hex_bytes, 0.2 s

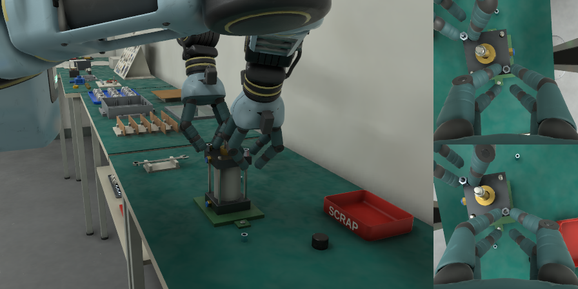R 57 237 708, -9 91 40, 97 0 23, 9, tips 18 -12 131, 19 13 131, -19 13 131, -19 -14 131. L -19 235 778, 8 93 -36, -97 0 -24, 11, tips 18 13 131, 19 -14 131, -19 -14 132, -19 14 131. Base. Camera 359, 0 29 96, 100 1 0

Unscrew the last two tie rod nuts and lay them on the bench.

80582180E8997F96D8F4F7FF8117F18007F17F48007E77F38008117F380380F7FC86F8086B2FFF8007BE7DC80085C7CD80085A7D48007967CA800800800
